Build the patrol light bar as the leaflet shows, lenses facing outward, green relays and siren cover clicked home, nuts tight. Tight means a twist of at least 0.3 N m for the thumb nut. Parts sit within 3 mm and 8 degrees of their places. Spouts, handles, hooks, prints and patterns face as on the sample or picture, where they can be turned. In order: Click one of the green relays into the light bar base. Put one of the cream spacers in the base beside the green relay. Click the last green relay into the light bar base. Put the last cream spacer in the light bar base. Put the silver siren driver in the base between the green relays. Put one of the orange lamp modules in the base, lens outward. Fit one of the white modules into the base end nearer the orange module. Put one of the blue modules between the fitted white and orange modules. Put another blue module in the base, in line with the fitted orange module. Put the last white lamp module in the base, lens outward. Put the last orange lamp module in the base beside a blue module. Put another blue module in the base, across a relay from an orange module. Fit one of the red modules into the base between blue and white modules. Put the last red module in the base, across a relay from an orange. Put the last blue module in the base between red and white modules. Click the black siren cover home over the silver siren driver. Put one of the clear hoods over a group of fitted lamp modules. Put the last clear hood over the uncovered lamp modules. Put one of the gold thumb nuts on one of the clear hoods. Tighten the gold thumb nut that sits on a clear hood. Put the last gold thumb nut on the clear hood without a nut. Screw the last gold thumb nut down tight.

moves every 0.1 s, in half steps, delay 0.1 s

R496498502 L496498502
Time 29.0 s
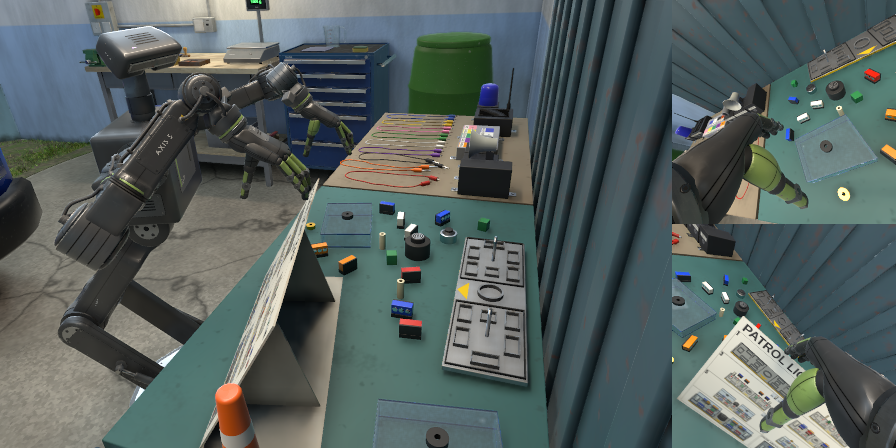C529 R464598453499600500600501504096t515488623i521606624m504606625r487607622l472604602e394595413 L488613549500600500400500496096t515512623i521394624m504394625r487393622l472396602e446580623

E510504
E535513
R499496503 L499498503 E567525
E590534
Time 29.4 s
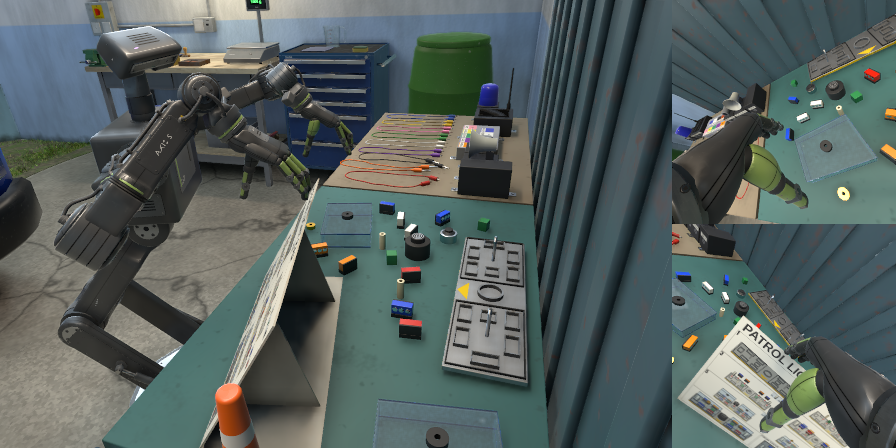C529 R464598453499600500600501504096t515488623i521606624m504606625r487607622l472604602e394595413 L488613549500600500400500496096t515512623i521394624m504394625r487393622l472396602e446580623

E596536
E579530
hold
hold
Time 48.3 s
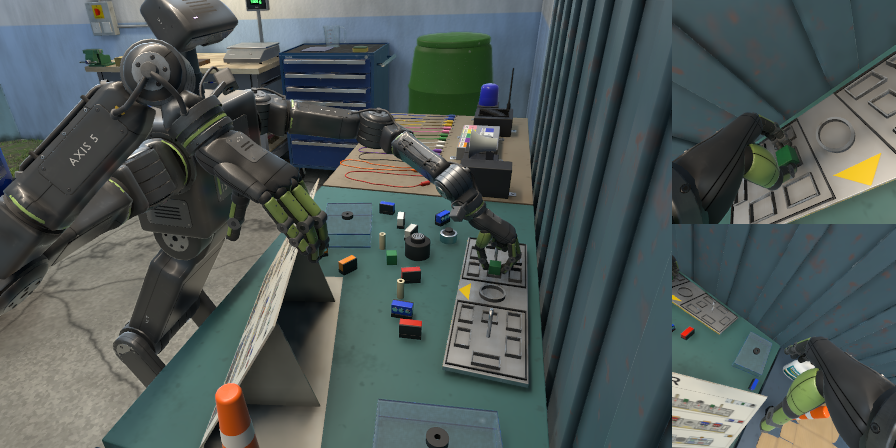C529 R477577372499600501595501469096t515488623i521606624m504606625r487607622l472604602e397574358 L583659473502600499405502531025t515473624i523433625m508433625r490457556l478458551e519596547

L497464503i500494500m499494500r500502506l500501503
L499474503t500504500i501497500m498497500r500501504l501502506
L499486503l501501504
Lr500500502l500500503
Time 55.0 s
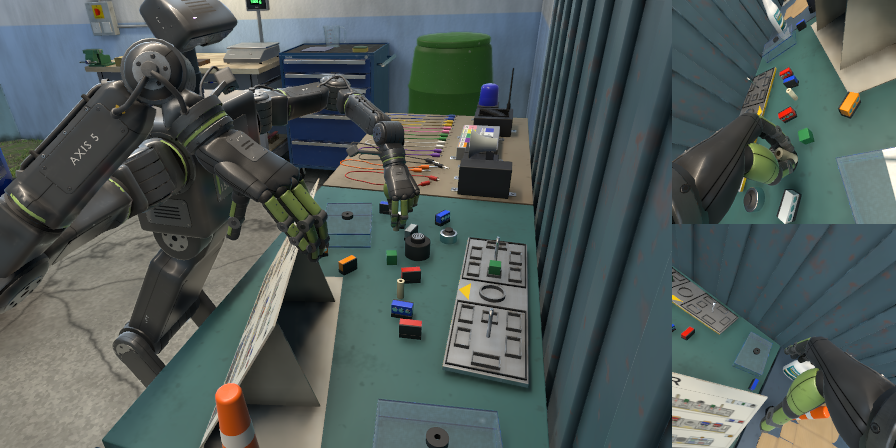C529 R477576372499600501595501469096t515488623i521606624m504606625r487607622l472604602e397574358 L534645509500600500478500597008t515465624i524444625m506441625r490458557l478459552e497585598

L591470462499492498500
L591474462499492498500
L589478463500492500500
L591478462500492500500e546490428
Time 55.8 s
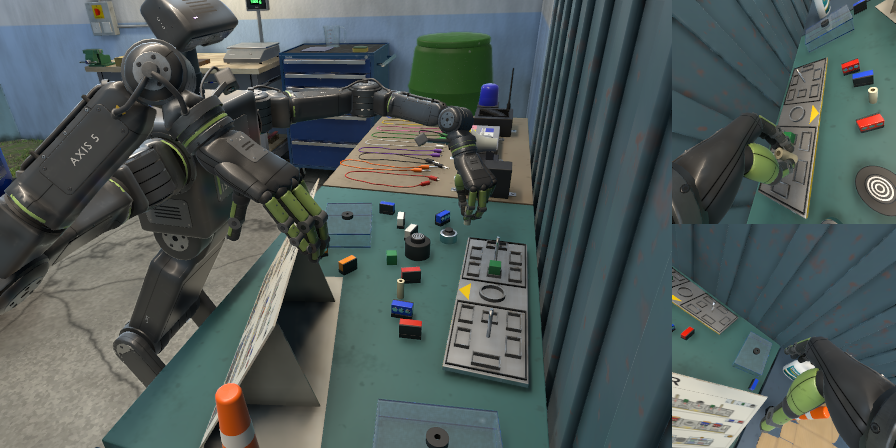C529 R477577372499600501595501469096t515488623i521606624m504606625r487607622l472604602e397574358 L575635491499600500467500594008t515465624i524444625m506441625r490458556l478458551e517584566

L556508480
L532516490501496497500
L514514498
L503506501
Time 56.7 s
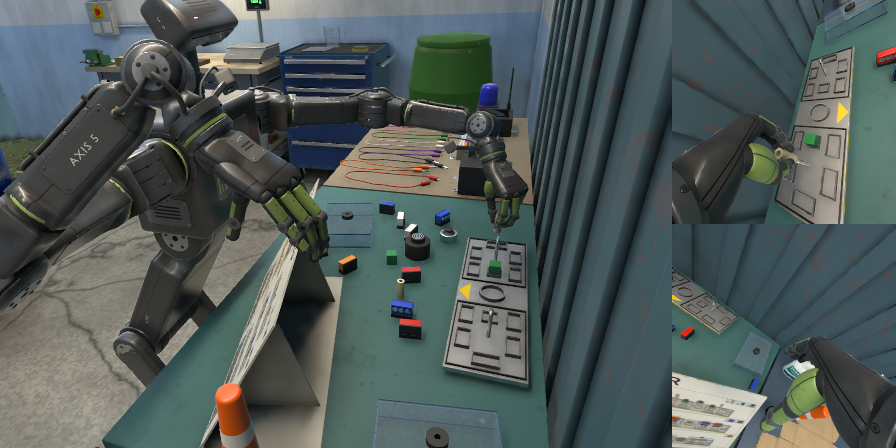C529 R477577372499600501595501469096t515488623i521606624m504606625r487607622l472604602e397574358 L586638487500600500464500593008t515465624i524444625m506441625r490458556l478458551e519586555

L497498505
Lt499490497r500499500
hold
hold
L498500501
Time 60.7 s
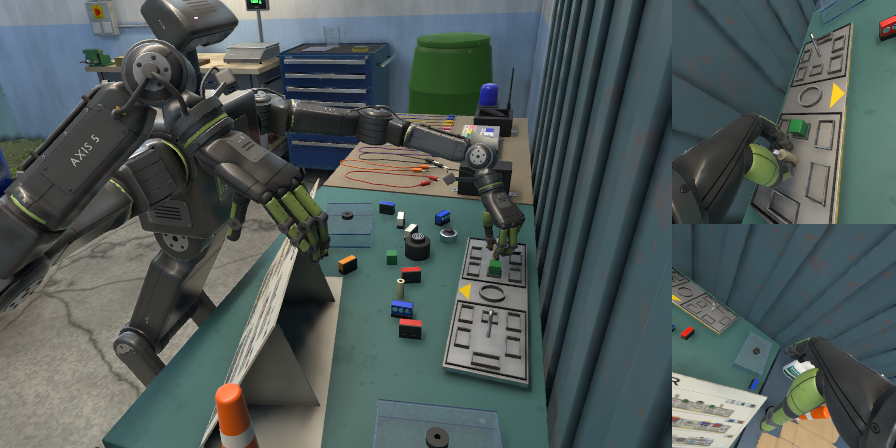C529 R477577372499600501595501469096t515488623i521606624m504606625r487607622l472604602e397574358 L588654487501600498464502593024t515473624i524435625m506433625r490458558l478459553e519594553

L497442503l501500503e502468508
L497454503r500501503l500500503e503472503
L498472501r500500502l500500502
L499488503r500500502
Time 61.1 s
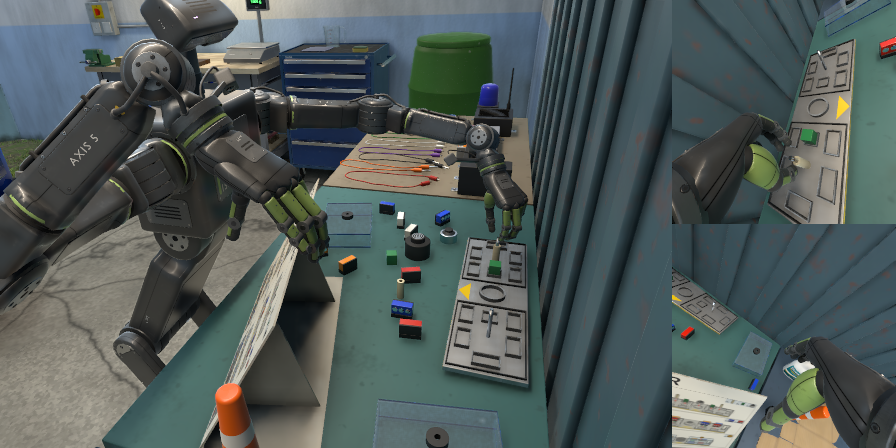C529 R476576372499600501595501469096t515488623i521606624m504606625r487607622l472604602e397573358 L587644487501600499464502593030t515476624i524431625m506431625r490460563l478460557e519589554

Lr500500502
Ll500500501
Lr500500501
L494498502t500505500i500494500m500494500
L478500505500504500500l501501501
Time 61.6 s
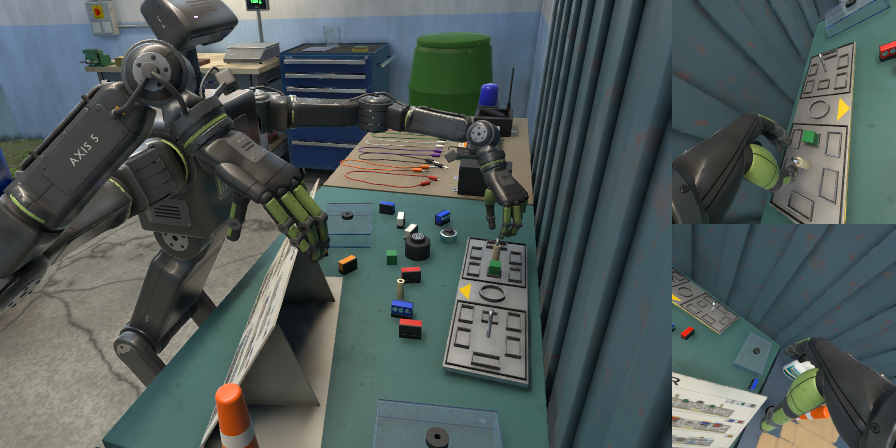C529 R477577372499600501595501469096t515488623i521606624m504606625r487607622l472604602e397574358 L587643487501600498464502593030t515476624i524431625m506431625r490460566l478460559e519589555

L459502509500508500500t500505500
L432506516500512500500
L409508519500518500500
L399510520500520500500e476498569
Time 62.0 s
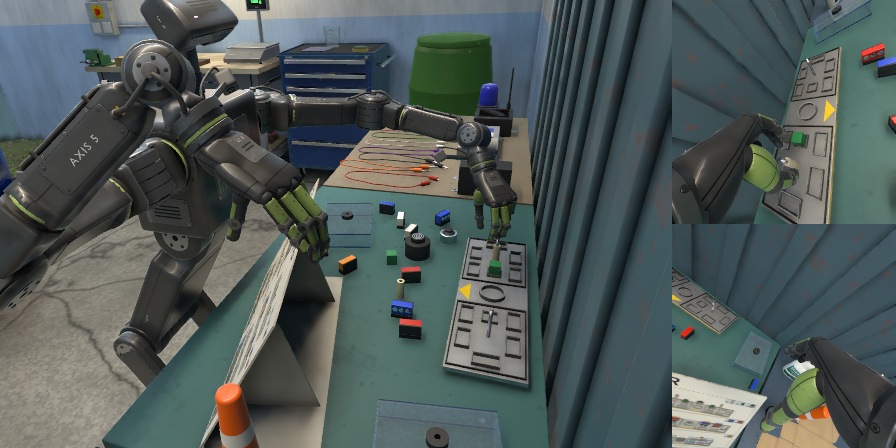C529 R477577372499600501595501469096t515488623i521606624m504606625r487607622l472604602e397574358 L576644488501600499471502596041t515481624i524425625m506425625r490460566l479461560e516590567

L395512519501520502500e474496563
L392512518501520502500e471498560
L394512517501520502500e471500554
L395514519501522502500e473500547
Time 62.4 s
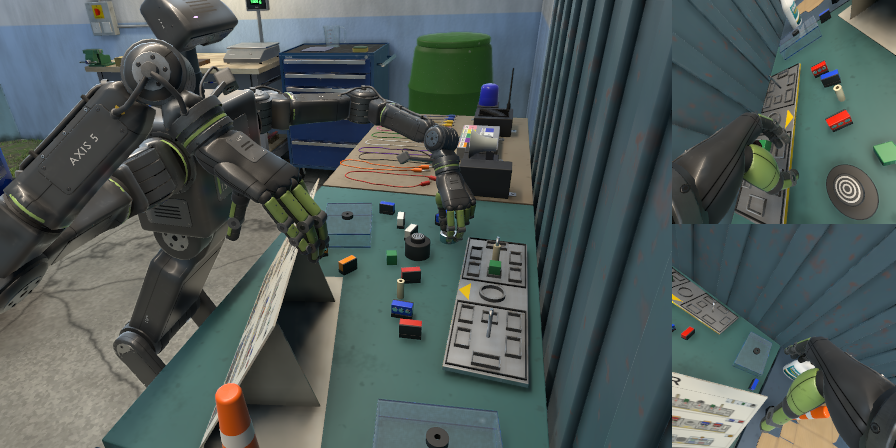C529 R477576372499600501595501469096t515488623i521606624m504606625r487607622l472604602e397573358 L553647492501600499486501599041t515481624i524425625m506425625r490460566l479461560e510589581

L397516519503522501500
L407516518502518499500
L423518515501514502500
L446520509499510503500
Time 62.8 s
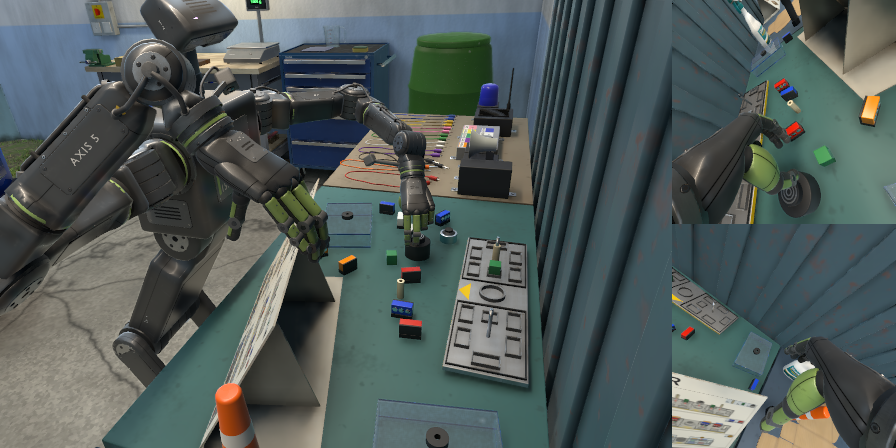C529 R477576372499600501595501469096t515488623i521606624m504606625r487607622l472604602e397574358 L532651496501600500500500600041t515481624i524425625m506425625r490460566l479461560e504589589

L470518505501506502500
L487510504500504500500
L494502502500502500500
hold
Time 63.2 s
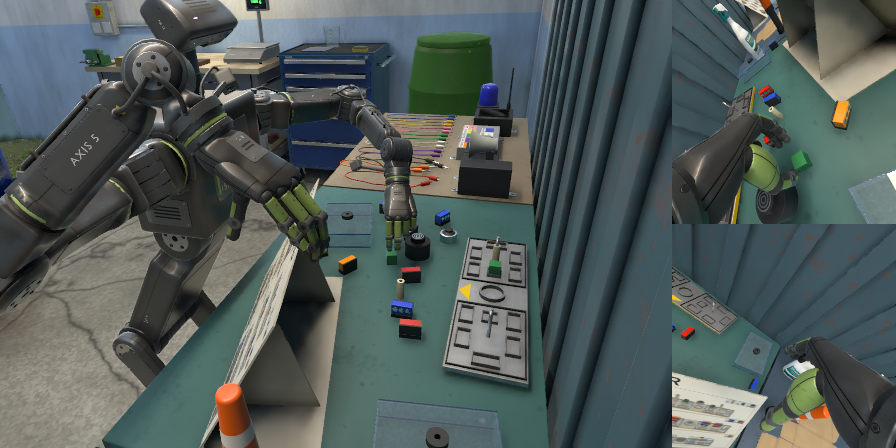C529 R477577372499600501595501469096t515488623i521606624m504606625r487607622l472604602e397574358 L526654497500600500505500600041t515481624i524425625m506425625r490460566l479461560e503591590

hold
L499508503
L497518503
L497528503500502500500
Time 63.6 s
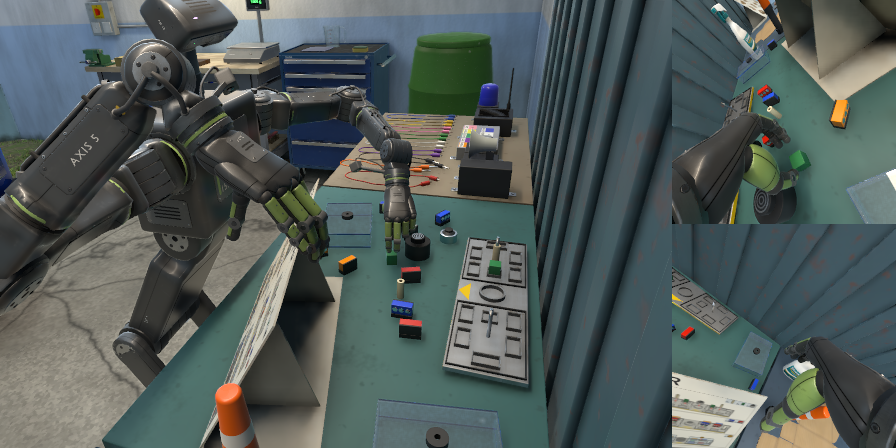C529 R477577372499600501595501469096t515488623i521606624m504606625r487607622l472604602e397574358 L526656497500600500505500600041t515481624i524425625m506425625r490460566l479461560e503591590

L497532503
L496532501
L498526501
L499518503
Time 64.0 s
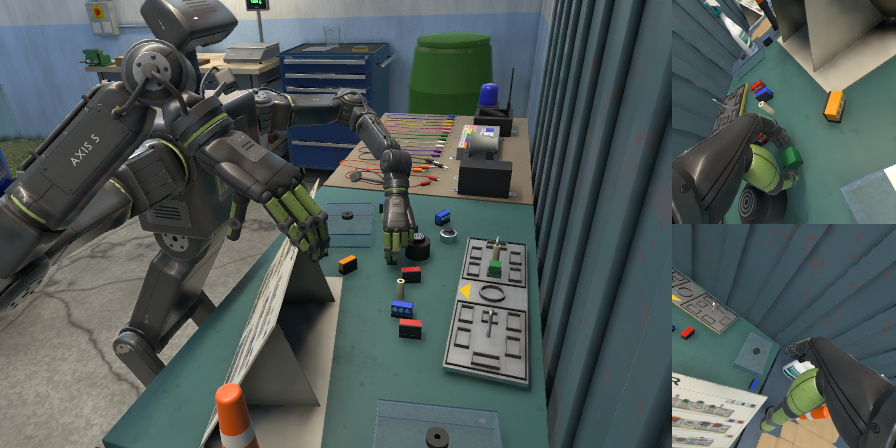C529 R477577372499600501595501469096t515488623i521606624m504606625r487607622l472604602e397574358 L525663497500600500506500600041t515481624i524425625m506425625r490460566l479461560e503594589

L499512503
hold
hold
hold
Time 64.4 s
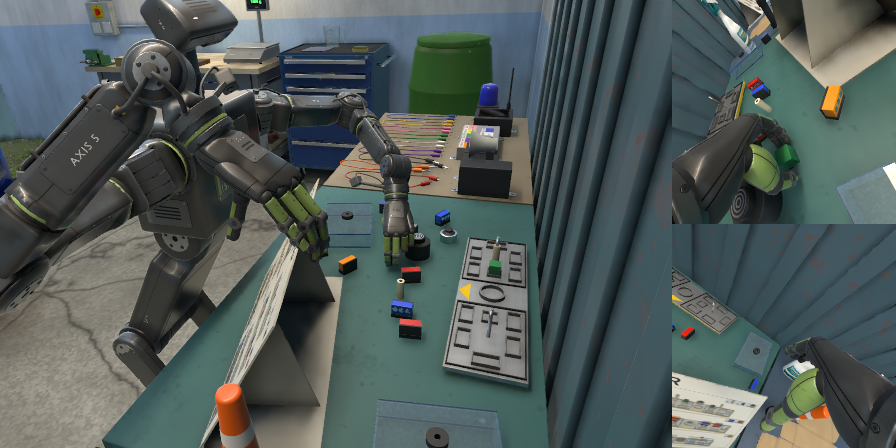C529 R477577372499600501595501469096t515488623i521606624m504606625r487607622l472604602e397574358 L525665497500600500506500600041t515481624i524425625m506425625r490460566l479461560e503595589

hold
Lt500494500i500506500m500506500
Lt500488500i500512500m500512500
Lt500488500i500512500m500512500
Lt500497499i499502499m500501499
Lt501491497i499504498m500503498r500500498l500499498
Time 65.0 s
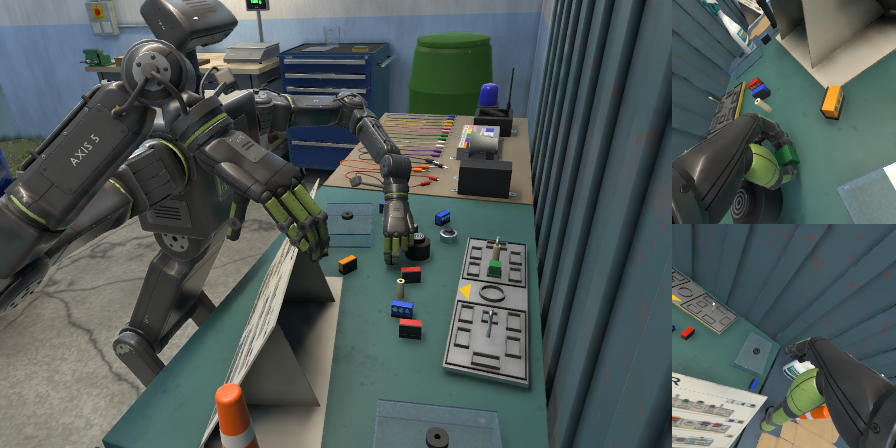C529 R477577372499600501595501469096t515488623i521606624m504606625r487607622l472604602e397574358 L525665497500600500506500600023t515473625i524435626m506435625r490460566l479461560e503595589

Lt502482494i499507497m500506496r500500497l500500497
Lt502479494i499510498m500509497
Lt502481494i499510497m500509497r500500497l501500497
Li498511497m499510497r500500497
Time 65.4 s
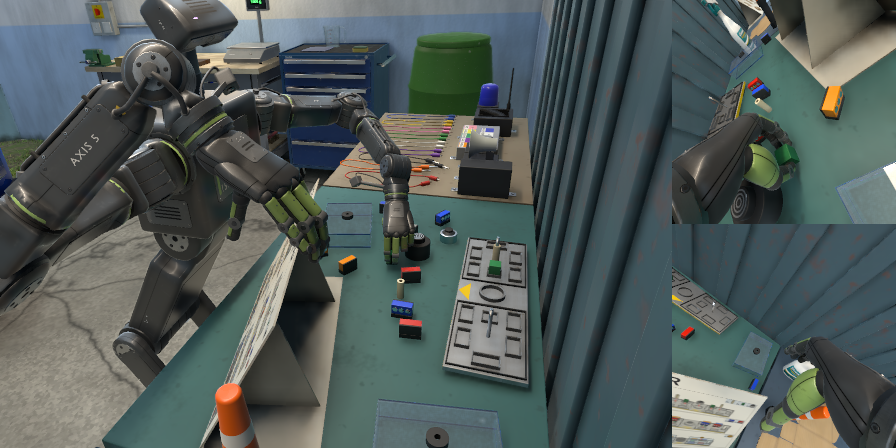C529 R477577372499600501595501469096t515488623i521606624m504606625r487607622l472604602e397574358 L525665497500600500506500600021t515470623i524434625m506434624r490460563l479461557e503595589

Ll501499498
Lr500500497l500500498
L500496500
L501480497t502481494r500499497l500500498
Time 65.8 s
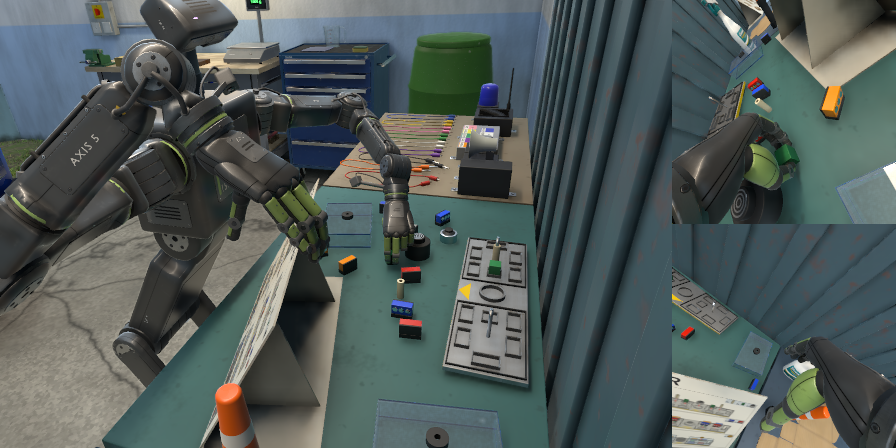C529 R477577372499600501595501469096t515488623i521606624m504606625r487607622l472604602e397574358 L525665497500600500506500600020t515470623i523434625m506435625r490460559l479460554e503595589

L504462492500494500500e506478498
L517446475500482500500
L531440454500470500500r499499498l500499499
L544454433500460500500
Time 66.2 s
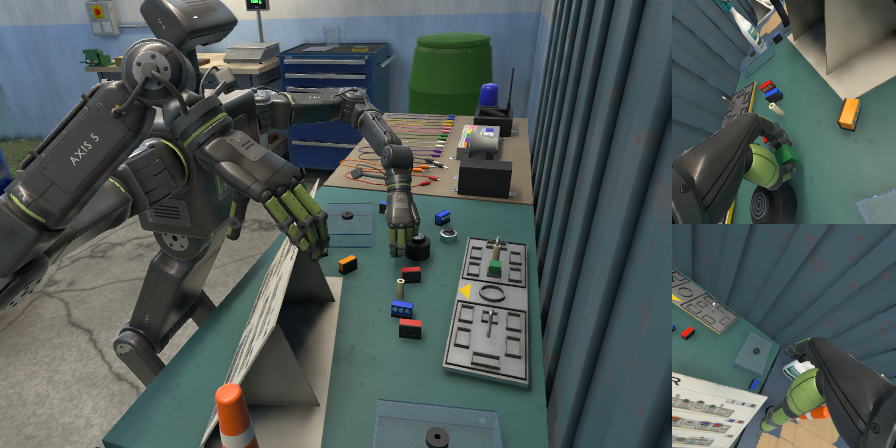C529 R477576372499600501595501469096t515488623i521606624m504606625r487607622l472604602e397574358 L530655491500600500493500600020t515470624i523435625m506435625r490459557l479460552e506591586

L553470422500454500500
L557482416500450500500t501481494r500498499l500499499
L559490416500450500500
L557496416497448499500
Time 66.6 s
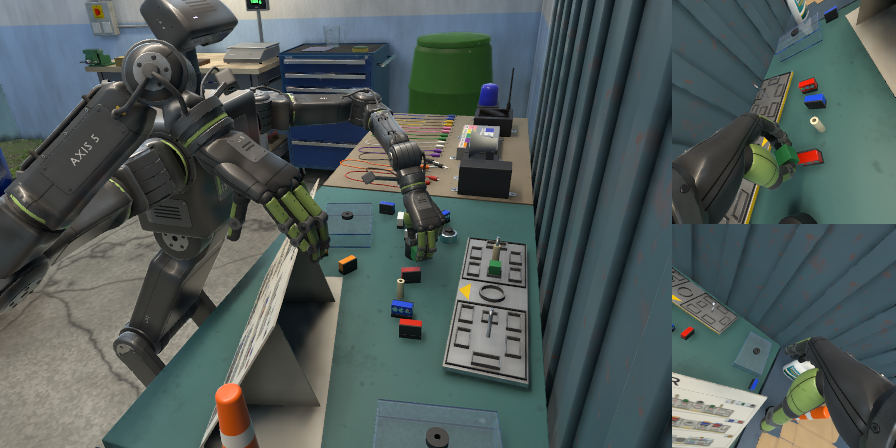C529 R477577372499600501595501469096t515488623i521606624m504606625r487607622l472604602e397574358 L542651473499600501458499591020t515470624i523435625m506435625r490457556l478459551e515590569

L557498416499448498500
L557500416500448500500e522506392
L557500416500448500500e514504386
L557502416499448498500e505506379
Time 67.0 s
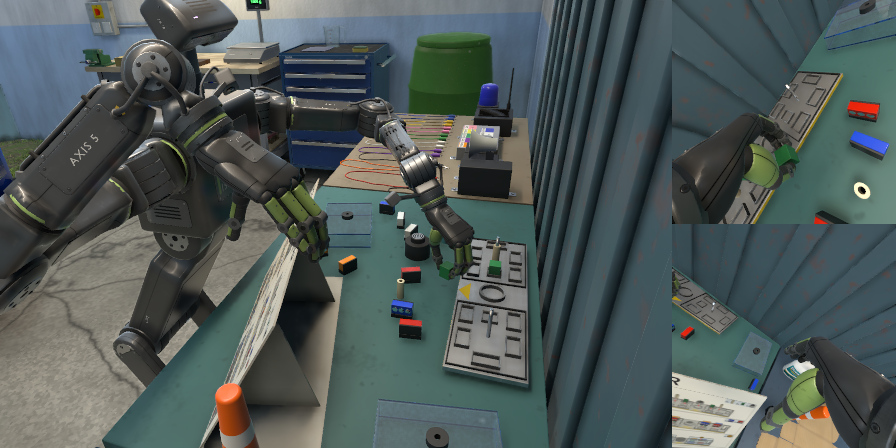C529 R477577372499600501595501469096t515488623i521606624m504606625r487607622l472604602e397574358 L555651454499600500426499568020t514470624i523435625m506435625r490457556l478458551e520592546

L556506419499450498500
L551510429499456498500
L540514443500462500500
L526518464500474500500
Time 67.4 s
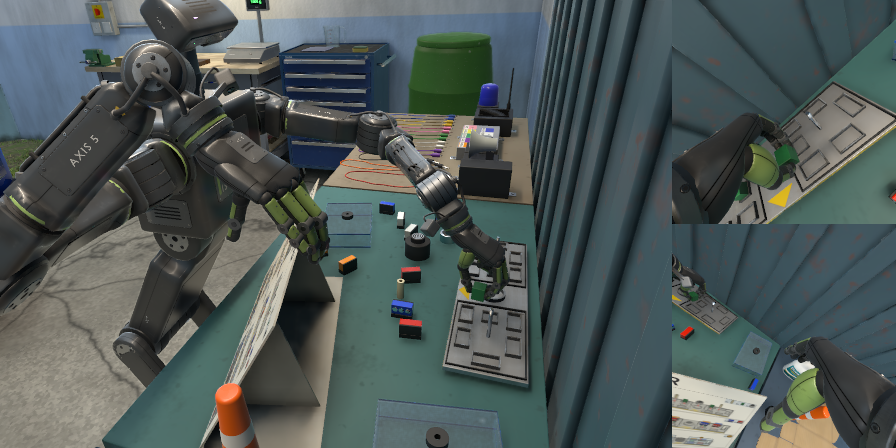C529 R477577371499600501595501469096t515488623i521606624m504606625r487607622l472604602e397574358 L566653437499600500408499540020t514470624i523435625m506435625r490457556l478458551e517594520

L513520481499486498500
L506512494501494497500
hold
hold
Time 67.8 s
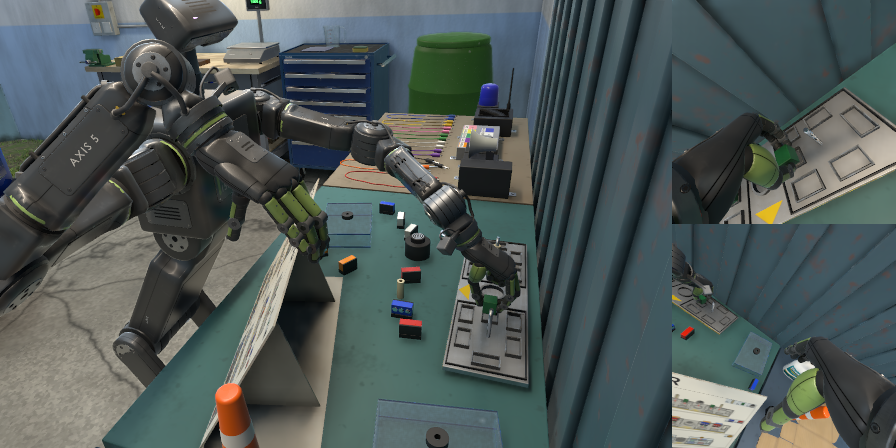C529 R477577372499600501595501469096t515488623i521606624m504606625r487607622l472604602e397574358 L568655434500600500406500533020t514470624i523435625m506435625r490457556l478458551e515595514

hold
Lt502477492i499512497m500512495
L499504503t504465485i498518494m500518492
L501508502t504464483i498519493m500518491
L501508502497502499500t504462483i497520493m499520491
